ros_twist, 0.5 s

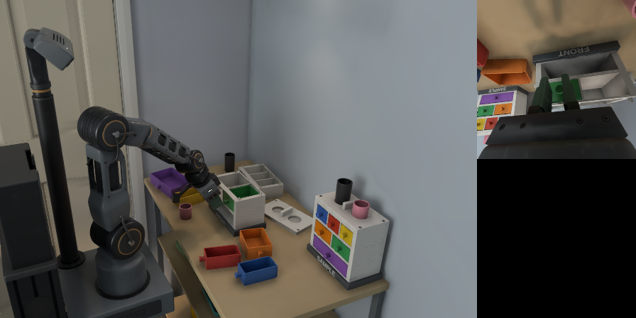R 406 98 116, 47 0 -88, 1 100 0, 20. Base. Camera -142 -1053 870, 44 79 -42, 88 -47 2

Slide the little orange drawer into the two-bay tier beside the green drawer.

twist: {linear: {x: -0.048, y: -0.068, z: -0.006}, angular: {x: -0.01, y: 0.04, z: 0.51}}
gripper: {position: 0.024}
cmd_vel: {linear: {x: 0.000, y: 0.000}, angular: {z: 0.000}}
